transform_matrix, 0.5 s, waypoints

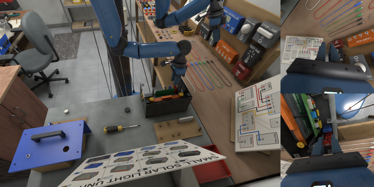R 390 4 135, 0 -1 -100, -81 59 0, 28. L 455 282 317, 37 7 -93, -17 99 0, 16. Base. Camera 639 -573 726, -44 47 -76, 74 67 -1
right matrix: -0.592 -0.806 -0.002 0.390 -0.806 0.592 -0.010 0.004 0.009 -0.005 -1.000 0.135; gripper: 0.028
left matrix: -0.912 -0.172 0.371 0.455 -0.159 0.985 0.066 0.282 -0.377 0.001 -0.926 0.317; gripper: 0.016
base: 0.000 0.000 0.000

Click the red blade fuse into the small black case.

right matrix: -0.593 -0.805 0.000 0.391 -0.805 0.593 -0.002 0.015 0.002 -0.001 -1.000 0.110; gripper: 0.000
left matrix: -0.912 -0.172 0.372 0.455 -0.159 0.985 0.066 0.282 -0.377 0.001 -0.926 0.317
